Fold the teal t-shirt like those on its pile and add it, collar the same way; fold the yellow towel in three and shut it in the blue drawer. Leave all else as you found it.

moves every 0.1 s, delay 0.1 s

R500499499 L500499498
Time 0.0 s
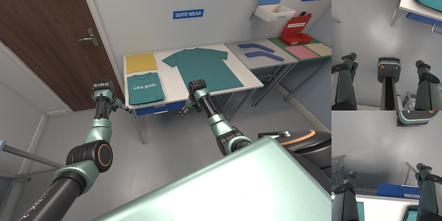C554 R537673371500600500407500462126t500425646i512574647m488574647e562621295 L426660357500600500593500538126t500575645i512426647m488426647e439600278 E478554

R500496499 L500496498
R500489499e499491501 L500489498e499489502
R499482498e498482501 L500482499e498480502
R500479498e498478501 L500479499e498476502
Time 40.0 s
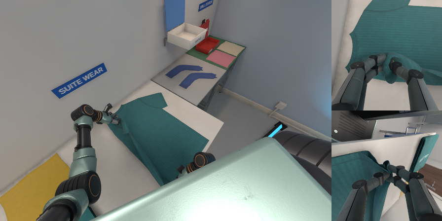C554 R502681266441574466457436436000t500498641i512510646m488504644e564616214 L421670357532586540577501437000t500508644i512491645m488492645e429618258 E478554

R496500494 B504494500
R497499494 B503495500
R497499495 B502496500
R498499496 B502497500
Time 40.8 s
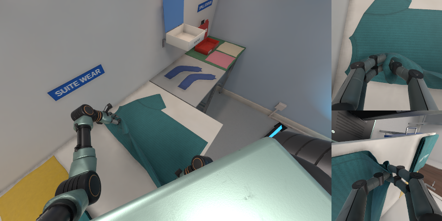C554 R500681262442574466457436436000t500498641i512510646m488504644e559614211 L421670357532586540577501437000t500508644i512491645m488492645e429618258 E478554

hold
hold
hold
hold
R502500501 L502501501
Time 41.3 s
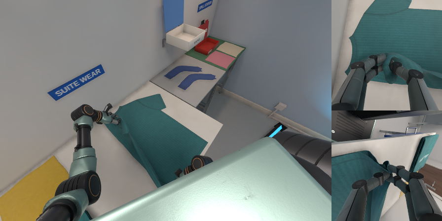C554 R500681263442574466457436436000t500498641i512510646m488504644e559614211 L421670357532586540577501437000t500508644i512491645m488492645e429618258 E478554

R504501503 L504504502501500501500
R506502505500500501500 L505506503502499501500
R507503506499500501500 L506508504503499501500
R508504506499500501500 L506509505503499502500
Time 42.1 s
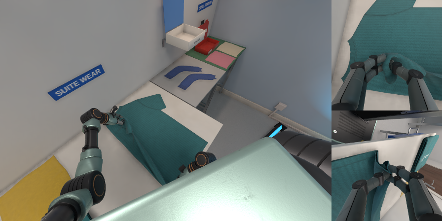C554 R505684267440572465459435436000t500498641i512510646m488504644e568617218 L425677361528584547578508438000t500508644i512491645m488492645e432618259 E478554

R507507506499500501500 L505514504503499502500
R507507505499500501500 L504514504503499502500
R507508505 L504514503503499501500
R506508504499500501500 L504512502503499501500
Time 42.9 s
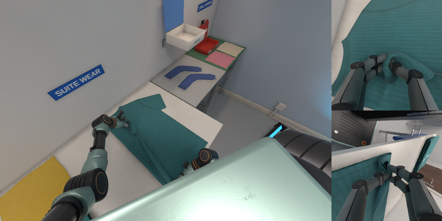C554 R510691272438569462461432438000t500498641i512510646m488504644e576619227 L428690364523582553579516441000t500508644i512491645m488492645e434617260 E478554

L500500499501500500500t500488494
hold
hold
hold
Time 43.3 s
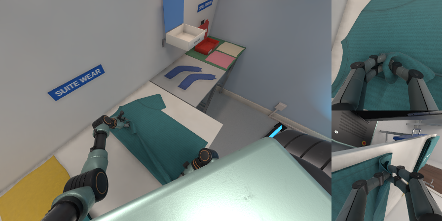C554 R510691272438569462461432438000t500498641i512510646m488504644e576619227 L428690365523581553579517441000t500508644i512491645m488492645e434617260 E478554

hold
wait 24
R500498498 L498494497499500500500
R499497497 L495490495
R498496497 L493486492498500500500
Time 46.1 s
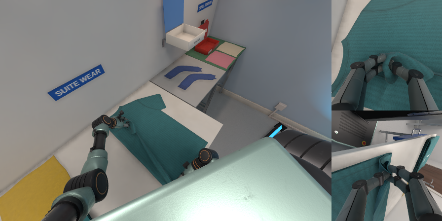C554 R510691272438569462461432438000t500498641i512510646m488504644e576619227 L428688364523582553579516441000t500508644i512491645m488492645e434617260 E478554

R498495497 L492485489497500500500
R497495496 L491483489497500501500
R497495496 L489483487497500501500
R497495496 L488482486496500500500
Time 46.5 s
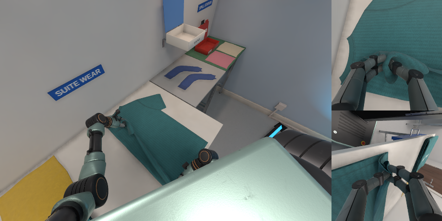C554 R508689271438569462461432438000t500498641i512510646m488504644e575619225 L423681359522584549579514440000t500508644i512491645m488492645e434620255 E478554

R497494496 L487482485496501500500
R496494495 L486485483495501500500t500487493i500511495m500510496
R495495494 L486487482495500501500t500488494i500509496m500509496
R496495494 L485487481495500502500
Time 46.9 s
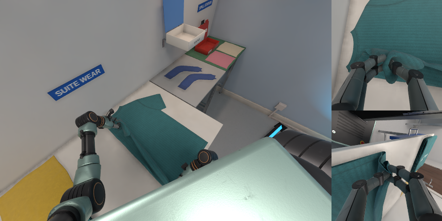C554 R507687269438569463461432438000t500498641i512510646m488504644e573618223 L417675352522588543579510439000t500508644i512491645m488493645e432621252 E478554

R496495494 L484488479494501502500
R496496494 L483490478494501501500m500508497
R495496493 L483491479494500501500
R495496493501500499500 L484493480494500502500
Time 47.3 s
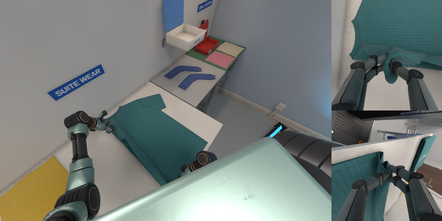C554 R505685267438569462461432438000t500498641i512510646m488504644e571617220 L410671343520592535578507438000t500508644i512491645m488492645e428623249 E478554

R495496493 L485495482495500502500
R496497494500500500500 L487499483495500502500
R496498494 L489503485495500502500
R497500495 L491506488495500502500
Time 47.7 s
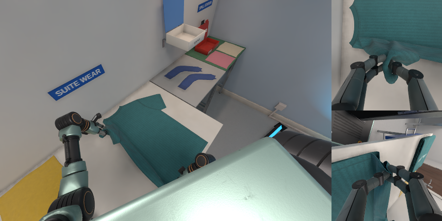C554 R503684265439570463461432438000t500498641i512510646m488504644e568616217 L405670337517594529578505437000t500508644i512491645m488492645e425623247 E478554

R497500495 L492508489495500502500
R498501495 L494508491496500502500
R499501496 L495507493498500502500
L498504496
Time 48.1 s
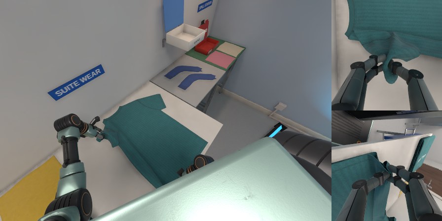C554 R502685263439570463461432438000t500498641i512510646m488504644e565616215 L401674332514596523578504437000t500508644i512491645m488492645e424623246 E478554

hold
hold
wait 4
L501499500
hold
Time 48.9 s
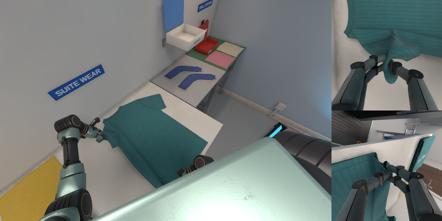C554 R502685263439570463461432438000t500498641i512510646m488504644e565616215 L401675332514596523578504437000t500508644i512491645m488492645e424623245 E478554

hold
hold
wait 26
R500500499 L497501496499500501500
R500501499 L494503492498500501500
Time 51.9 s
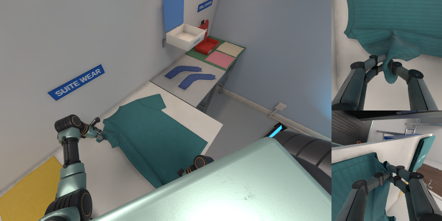C554 R502685263439570463461432438000t500498641i512510646m488504644e565616215 L401675332514596523578504437000t500508644i512491645m488492645e424623246 E478554

R499502498500500501500 L491505489497500502500
R499502497 L488507487497500502500
R499502497500500501500 L487508485497500503500
R498503497500500501500 L486509484496500503500
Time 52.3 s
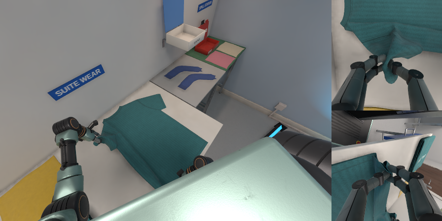C554 R501686262438569463461432438000t500498641i512510646m488504644e565616215 L396678326510598518577503437000t500508644i512492645m488492645e421624243 E478554

R498503496500500501500 L486510484496500503500
R499503496500500501500 L485511484496500503500
R499503497499500501500 L485512483496501504500
R498503497499500502500 L486512484495500504500
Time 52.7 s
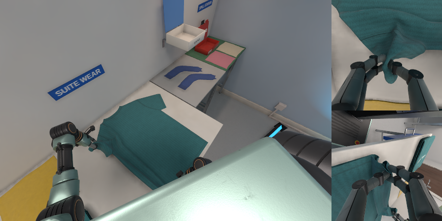C554 R500687261437568462462431438000t500498641i512510646m488504644e564616215 L390683321506599513577503437000t500508644i512492645m488492645e419624241 E478554

R498503496 L486512484495500504500
R499503497500500501500 L487510486496500504500
R499503497500500501500 L489510487496500503500
R499503497 L490509489497500503500
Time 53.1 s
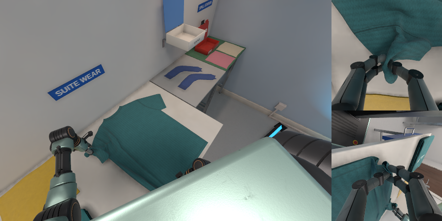C554 R499689260436566462464430439000t500498641i512510646m488504644e563616215 L384688314501600506577503436000t500508644i512492645m488492645e417624239 E478554

L492507491497500503500
R500501498500500501500 L495506493498500502500
L497503496499500502500
hold
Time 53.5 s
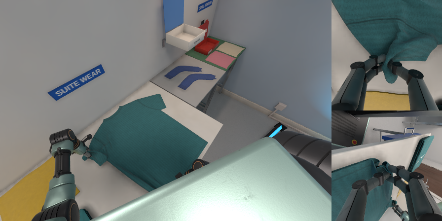C554 R499690259435565462465429439000t500498641i512510646m488504644e563616215 L380692311498600502577503436000t500508644i512492645m488492645e416624239 E478554

hold
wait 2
L501498500
R501498499 L503495502501500499500
R501497500500500499500 L504491505
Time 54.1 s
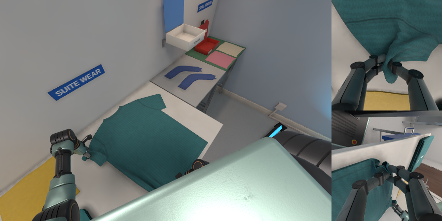C554 R499689259435565462465429439000t500498641i512510646m488504644e563616215 L380691311497600502577503436000t500508644i512492645m488492645e416624239 E478554

R502496500 L506489507502500498500
R502495500 L507487509503500498500
R502495500 L508485510503500498500
R502495501500500499500 L509485511503499498500
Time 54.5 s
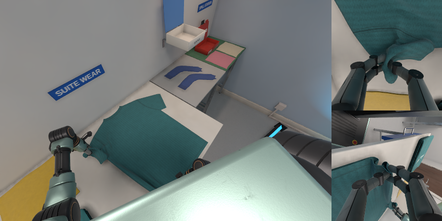C554 R499688260435566462464429439000t500498641i512510646m488504644e563616215 L383686315500600506577504436000t500508644i512492645m488492645e417624240 E478554

R503495501 L510485513504499498500
R503495501501500499500 L512486515504500498500
R503496502501500499500 L513487516504500497500
R503497503500500499500 L513488517504500497500
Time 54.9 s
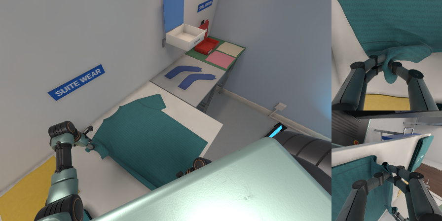C554 R500686260437567462463431439000t500498641i512510646m488504644e564615214 L387681321503599511577504437000t500508644i512492645m488492645e418623242 E478554

R504497505500500499500 L514489519505500497500
R505497505500500499500 L516491521505500498500
R505498505 L517492522506500498500
R505499505500500499500 L518492523506500498500
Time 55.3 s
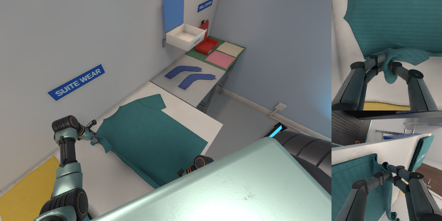C554 R502685263438568462462431439000t500498641i512510646m488504644e566616216 L394677330507598518578506437000t500508644i512492645m488492645e421622246 E478554

R506500505 L518494522505500498500
R506501505 L518496522505500498500
R506503506 L517499520506500498500
R505504506 L517503520507500498500
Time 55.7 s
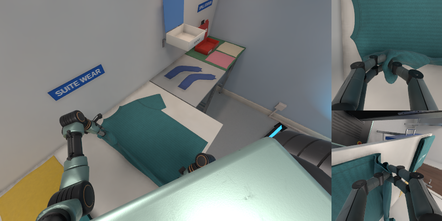C554 R504686265438569462461431439000t500498641i512510646m488504644e569617218 L401675340510596525578508438000t500508644i512492645m488492645e425621251 E478554

R505504505 L516507519506500498500
R505504505 L516509517506500498500
R505504504 L514510516506500498500
R504504503 L513512514506500499500
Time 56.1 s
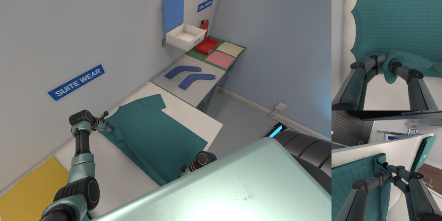C554 R506688268438569462461431439000t500498641i512510646m488504644e572618222 L409680350513593534578512438000t500508644i512492645m488492645e429620255 E478554

R503504503 L511512512505499500500
R504504503 L510512509505499500500
R504504502 L508511508505500500500
R503503501 L507512506504500500500
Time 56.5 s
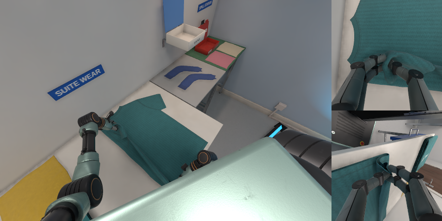C554 R508690269438569462461431439000t500498641i512510646m488504644e573619224 L413684354513590540578515440000t500508644i512492645m488492645e430619256 E478554

R501503501 L506510505503500500500
R501502500 L504508503503499500500
R501501500 L502504501
hold
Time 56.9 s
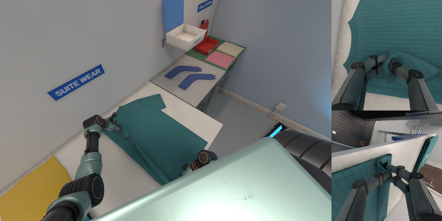C554 R508691270438569462461431439000t500498641i512510646m488504644e574619225 L415689356513589544579518441000t500508644i512492645m488492645e431619257 E478554

R500499499
L500499499
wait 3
R501500499 L501501500499501501500
R501502500501499500500 L501503501
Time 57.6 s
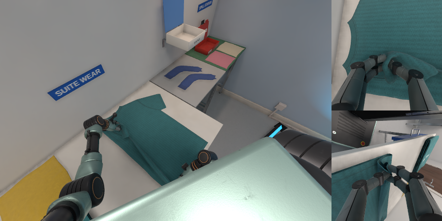C554 R508691270438569462461431439000t500498641i512510646m488504644e574619225 L415689357513589544579518441000t500508644i512492645m488492645e432619257 E478554

R501503501 L502504503
R501503501501500499500 L503505503499500500500
R502504501 L503506502
R502504500 L503505503499500500500
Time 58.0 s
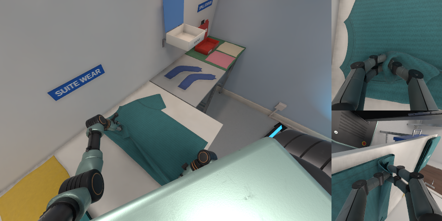C554 R509693271439570463461432438000t500498641i512510646m488504644e574619226 L416692358513590543578517440000t500508644i512492645m488492645e431617259 E478554

R501503500 L503505502
R501502500501500500500 L502503502
L501501501
hold
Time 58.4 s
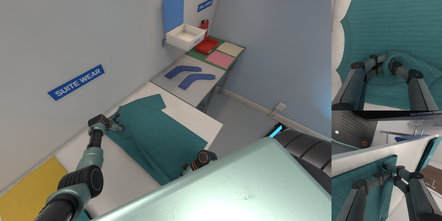C554 R509694271439570463461433437000t500498641i512510646m488504644e574620227 L417694359513590542578517440000t500508644i512492645m488492645e431615262 E478554

hold
hold
hold
L500500498
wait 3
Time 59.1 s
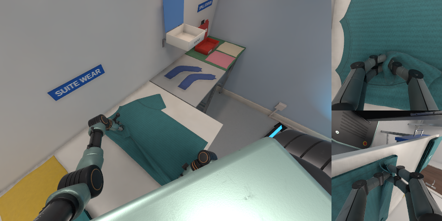C554 R509694271439570463461433437000t500498641i512510646m488504644e574620227 L417694359513590542578517440000t500508644i512492645m488492645e431615262 E478554

Rt500505498i500491496m500495498 Lt500490495i500508497m500508497
R499499499t500498501i500495498m500501500 L500499499499500500500t500496498i500503499m500502499
Rt500491503i500501500m500507502 Lt500503501i500498501m500497501
R499499499t500487504i500504501m500510502 L500499500500500499500t500508501i500494501m500493501
R499498498t500486504i500506501m500510502 L500499499500500499500t500509501i500493501m500492501
Rt500488503i500505501 L500498499
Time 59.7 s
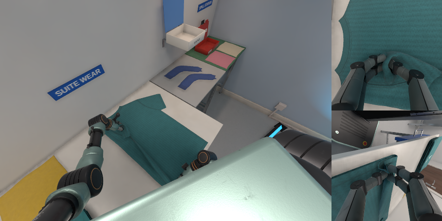C554 R509694271439570463461433437001t500491644i512511646m488508645e574620226 L417694359513590541578516440004t500511645i512490646m488490646e430614263 E478554

R500498499t500489501i500504500m500505500 L500498499499501499500t500505500i500495500m500495500
R500498499t500493500i500504500m500504500 Lt500504500i500495500m500495500
R500497499i500504500m500504500 L500498500t500504500
Rt500496499i500505500m500505500 L500498499t500504500i500495500m500495500
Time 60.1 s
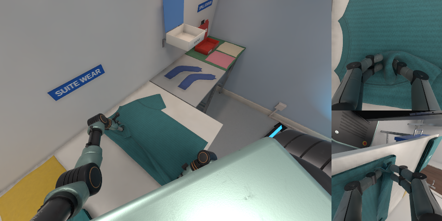C554 R509693271439570463461433437020t500479646i512516646m488516646e574619226 L417694359515590540578515439019t500519645i512483646m488483646e429614264 E478554

R500497499t500497500 Lt500504500
R500497499i500505500m500505500 L500498498499500499500t500504500i500495500m500496500
R501497499 Lt500504500m500496500
R501496500501500499500t500498500i500504500m500505500 L500497499t500504500i500495500m500495500
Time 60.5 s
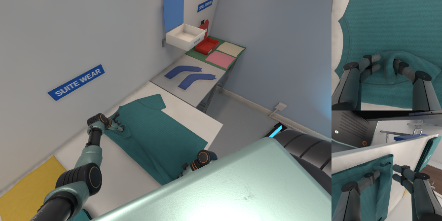C554 R509692271439570463461433437029t500475646i512521647m488521646e574619226 L417694359515591539578514439028t500523645i512478647m488478646e429613264 E478554

R502494501i500503500 L500495499499500499500t500504500
R504493502502501499500t500497500i500504500m500504500 L500493498t500504500i500496500m500496500
R505493503502501499500t500497500m500503500 L500492498500500499500t500504500i500496500m500496500
R506492505503500499500t500497500i500503500m500504500 L500491497499501498500t500504500i500496500m500496500
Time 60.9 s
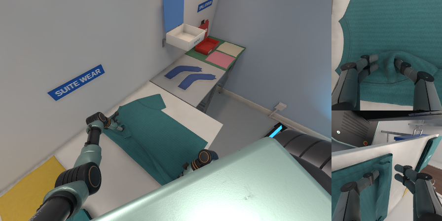C554 R510690271440572465459434436035t500473646i512526647m488525646e576618225 L417692359516591538578512439038t500528645i512473647m488473646e429613264 E478554

R506492505504501499500i500502500 L499490498t500504500i500496500m500496500
R506490506505502498500 L499489498500500499500t500504500i500496500m500496500
R506489507506502497500i500501500 L499488496501500498500
R507488509508502497500 L499484496501500498500t500504500i500496500m500496500
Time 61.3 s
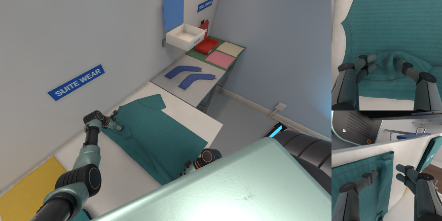C554 R513686275441575471456440433041t500470646i512528647m488529646e581616224 L417688358519591538578510438048t500533645i512468647m488468646e429615262 E478554

R509487511509502497500 L499483495501500498500
R511485513509502496500 L498481495501501498500t500504500i500496500m500496500
R512484515509502496500 L498479494501501498500
R512483516509502497500 L498476493501500498500t500504500i500496500m500496500
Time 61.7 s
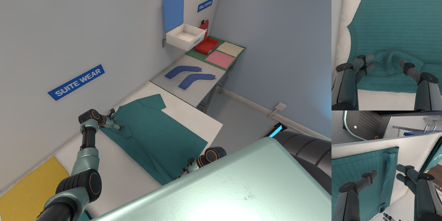C554 R516682280444581481452450428041t500470646i512529647m488529646e586612224 L416681357521590539578509438054t500536645i512465647m488465646e429617259 E478554

R512482517509502497500 L499475493501500497500
R512482518508502497500 L499475493
R507489511505502498500 L498484495
L499494498
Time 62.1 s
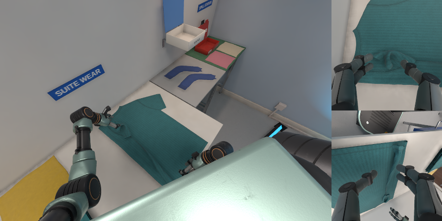C554 R522674289448585494447463424041t500470646i512529647m488529646e599606230 L416670354524588540578507438061t500540645i512462647m488462646e429619256 E478554

hold
hold
hold
R501499499
